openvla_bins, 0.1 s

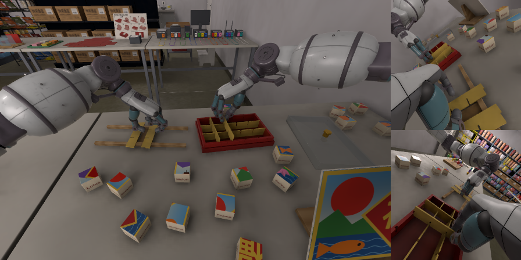R 116 -53 655, -12 79 60, -98 1 -21, 0, tips 22 50 152, 30 67 154, 7 67 153. L -174 6 638, 0 77 63, -100 -3 3, 20, tips 24 -30 134, 25 -86 136, 9 -55 93. Base. Camera 429, 0 -77 -63

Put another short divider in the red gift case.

127 129 128 128 128 128 0 128 128 128 128 128 128 128 128 128 129 130 128 126 127 127 43 128 128 128 128 128 128 128 128 128 128 128 128
